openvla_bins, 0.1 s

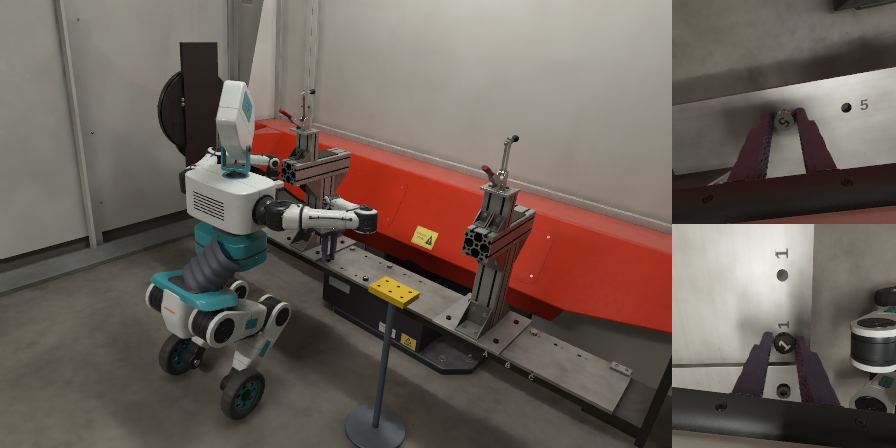R -34 145 2164, -7 91 41, -78 20 -59, 30. L -334 -75 2606, -7 91 41, 72 33 -61, 30. Base. Camera 1043, 7 -91 -41

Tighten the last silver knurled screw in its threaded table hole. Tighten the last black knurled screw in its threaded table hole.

128 126 127 128 128 128 59 128 126 127 128 128 128 60 128 128 128
